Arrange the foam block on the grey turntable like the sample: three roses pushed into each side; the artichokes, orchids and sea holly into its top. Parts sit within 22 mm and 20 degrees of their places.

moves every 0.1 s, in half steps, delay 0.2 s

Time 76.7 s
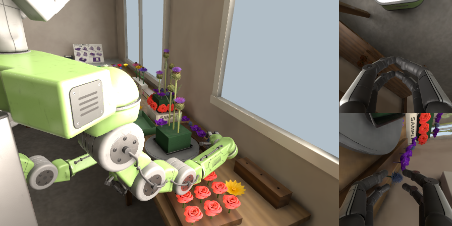C524 R562653510492541591497409540028t519478646i518522646m482522647r482480647e511621398 L450708470523597504412519545000t518507646i518494646m482493646r482506646e388633408

R497498502t500504500i500496500m500495500r500506500
Rt500504501i500496501m500495500r500506500
Rt500504501i500496501m500495500r500506500
Rt500505500i500495500m500495500r500506500
Rt500506500i500494500m500495500r500506500
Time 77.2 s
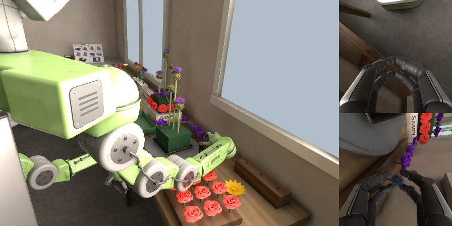C524 R561653511493541591497409541016t519484647i518517647m482515647r482488647e512620399 L450708470523597504412519545000t518507646i518494646m482493646r482506646e388633408

Rt500506500i500496500m500495500r500502500
Rt500503500i500499499m500494500r500501499
Rt499503498i500494497m500496498r500506497
R499486498t499506497i500489495m500492496r500512495
R497474500t500507496i500487495m500491495r500514494
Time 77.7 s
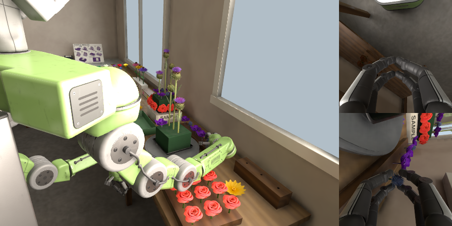C524 R562653511493541591497409540010t519489647i518515647m482510647r482490647e512620399 L450708470523597504412519545000t518507646i518494646m482493646r482506646e388633408

R496464498t500507497i500488496r500512495
R496460498m500491496r500512495
R499460498m500492497r500511496
R499466498r500510496
R499480498
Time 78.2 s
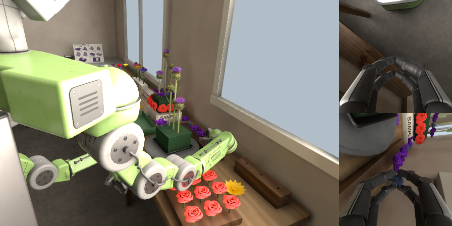C524 R561645511493541591497409541007t518490646i518513647m482510646r482493647e511619399 L450708470523597504412519545000t518507646i518494646m482493646r482506646e388633408

hold
hold
R485472489498500501500 Lm500504498
R472444478494500502500
R463422473494498502500m500491496
